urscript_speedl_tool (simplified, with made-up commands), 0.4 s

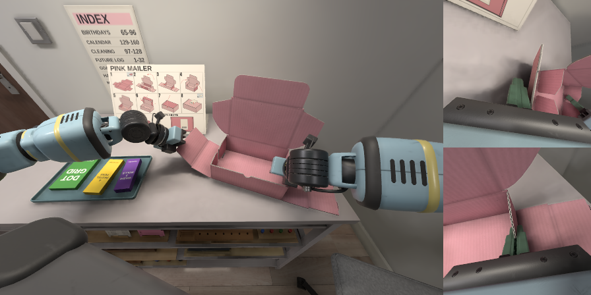R 214 395 318, 19 78 59, 95 1 -32, 2. L -118 381 423, 59 71 38, 81 -53 -25, 0. Base. Camera 426, 0 67 74, 100 0 0

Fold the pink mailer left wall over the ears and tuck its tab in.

right: speedl(in_tool([-0.001, 0.001, 0.000, -0.01, -0.01, -0.02]), a=5)
right: rq_move(255)
left: speedl(in_tool([-0.054, 0.117, -0.065, 0.20, -0.01, 0.14]), a=5)
left: rq_move(255)
set_base([0.000, 0.000, 0.000])
